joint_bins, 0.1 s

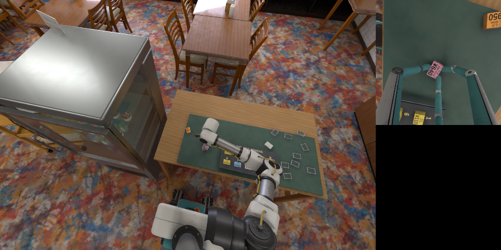R joints 55 25 -77 106 58 -95 92, 502 -17 27, 0 0 -100, 96 -27 0, 29, tips 0 -30 200, 13 9 200, -14 8 200. Torso joints 420. Base. Camera 49 9 1127, 47 11 -88, 23 -97 0

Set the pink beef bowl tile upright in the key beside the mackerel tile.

129 128 129 130 130 126 129 21 128 128 128 128 128 128 128 128 128 128 128 128 128
